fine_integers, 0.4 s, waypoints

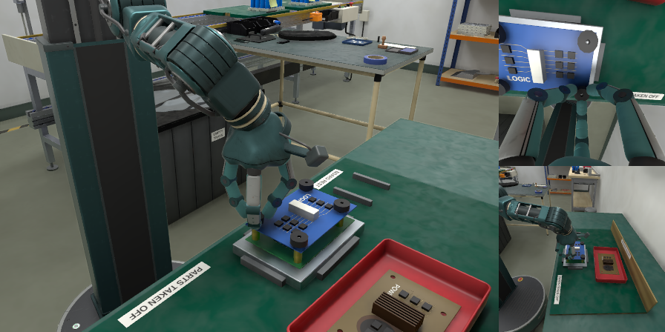R 501 49 84, 0 0 -100, -15 -99 0, 20, tips 0 -18 151, 15 9 151, -16 9 151. Base. Camera 928 -243 428, -75 49 -46, 55 84 0
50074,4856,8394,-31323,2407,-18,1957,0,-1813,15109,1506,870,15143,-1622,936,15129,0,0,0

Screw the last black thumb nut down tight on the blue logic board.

50007,4913,8607,-29220,11355,-40,2291,0,-2019,15132,1739,1031,15135,-1739,1054,15140,7,0,-4
